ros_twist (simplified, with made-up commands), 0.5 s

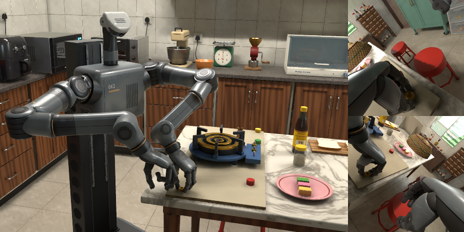R 563 -250 124, 0 0 -100, 71 70 0, 30, tips 17 23 123, 26 70 125, 6 70 124, -13 40 66. L 520 -72 29, -1 -1 -100, -99 -13 1, 16, tips 16 -25 124, 25 -59 125, 6 -55 125, -13 -40 67. Base. Camera 1270 -1042 681, -61 74 -29, 77 64 2

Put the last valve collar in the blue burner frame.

right_twist: {linear: {x: 0.000, y: 0.000, z: 0.000}, angular: {x: 0.00, y: 0.00, z: 0.00}}
right_gripper: {position: 0.031}
right_thumb: {thumb_x: 0.000, thumb_y: 0.000, thumb_z: 0.000}
right_index: {index_x: 0.000, index_y: 0.000, index_z: 0.000}
right_middle: {middle_x: 0.000, middle_y: 0.000, middle_z: 0.000}
right_ring: {ring_x: 0.000, ring_y: 0.000, ring_z: 0.000}
left_twist: {linear: {x: 0.001, y: 0.003, z: 0.036}, angular: {x: 0.00, y: 0.00, z: 0.00}}
left_gripper: {position: 0.000}
left_thumb: {thumb_x: 0.010, thumb_y: -0.068, thumb_z: -0.034}
left_index: {index_x: -0.003, index_y: 0.034, index_z: -0.016}
left_middle: {middle_x: 0.000, middle_y: 0.030, middle_z: -0.021}
left_ring: {ring_x: 0.000, ring_y: 0.000, ring_z: -0.005}
cmd_vel: {linear: {x: 0.000, y: 0.000}, angular: {z: 0.000}}
